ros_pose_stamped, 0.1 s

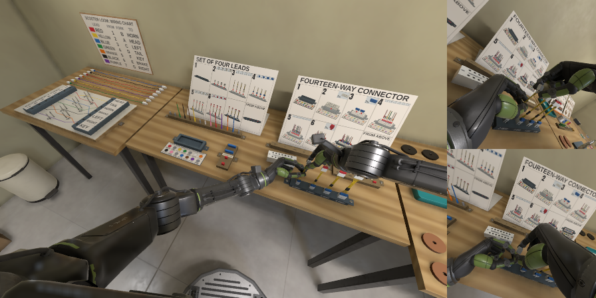R 491 -246 939, 11 27 -96, 94 -34 2, 3, tips 15 34 125, 16 60 127, 7 43 73, -10 41 65, -21 40 58. L 492 -240 883, -17 -99 -4, -98 17 -9, 0, tips 15 -39 124, 23 -52 125, 6 -52 124, -10 -43 56, -22 -42 51. Base. Head 6 49. Camera 101 5 1426, 65 7 -75, 10 -99 0
right_pose: {position: {x: 0.4911, y: -0.2459, z: 0.9391}, orientation: {x: -0.809, y: -0.569, z: -0.125, w: 0.078}}
right_gripper: {position: 0.0033}
right_thumb: {thumb_x: 0.0153, thumb_y: 0.0335, thumb_z: 0.1250}
right_index: {index_x: 0.0156, index_y: 0.0601, index_z: 0.1272}
right_middle: {middle_x: 0.0066, middle_y: 0.0435, middle_z: 0.0726}
right_ring: {ring_x: -0.0096, ring_y: 0.0409, ring_z: 0.0646}
right_little: {little_x: -0.0211, little_y: 0.0397, little_z: 0.0580}
left_pose: {position: {x: 0.4925, y: -0.2403, z: 0.8835}, orientation: {x: 0.439, y: -0.571, z: 0.471, w: 0.510}}
left_gripper: {position: 0.0000}
left_thumb: {thumb_x: 0.0146, thumb_y: -0.0395, thumb_z: 0.1239}
left_index: {index_x: 0.0233, index_y: -0.0523, index_z: 0.1246}
left_middle: {middle_x: 0.0058, middle_y: -0.0520, middle_z: 0.1239}
left_ring: {ring_x: -0.0099, ring_y: -0.0428, ring_z: 0.0561}
left_little: {little_x: -0.0219, little_y: -0.0421, little_z: 0.0506}
base: {forward: 0.0000, left: 0.0000, turn_left: 0.000}
head: {pan: 0.104, tilt: 0.850}

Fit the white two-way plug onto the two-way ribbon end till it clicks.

right_pose: {position: {x: 0.4911, y: -0.2458, z: 0.9393}, orientation: {x: -0.809, y: -0.569, z: -0.126, w: 0.077}}
right_gripper: {position: 0.0009}
right_thumb: {thumb_x: 0.0152, thumb_y: 0.0347, thumb_z: 0.1245}
right_index: {index_x: 0.0155, index_y: 0.0582, index_z: 0.1256}
right_middle: {middle_x: 0.0066, middle_y: 0.0436, middle_z: 0.0735}
right_ring: {ring_x: -0.0096, ring_y: 0.0410, ring_z: 0.0648}
right_little: {little_x: -0.0211, little_y: 0.0392, little_z: 0.0590}
left_pose: {position: {x: 0.4924, y: -0.2403, z: 0.8834}, orientation: {x: 0.439, y: -0.571, z: 0.471, w: 0.510}}
left_gripper: {position: 0.0004}
left_thumb: {thumb_x: 0.0150, thumb_y: -0.0459, thumb_z: 0.1219}
left_index: {index_x: 0.0226, index_y: -0.0491, index_z: 0.1234}
left_middle: {middle_x: 0.0055, middle_y: -0.0490, middle_z: 0.1223}
left_ring: {ring_x: -0.0101, ring_y: -0.0422, ring_z: 0.0560}
left_little: {little_x: -0.0216, little_y: -0.0422, little_z: 0.0505}
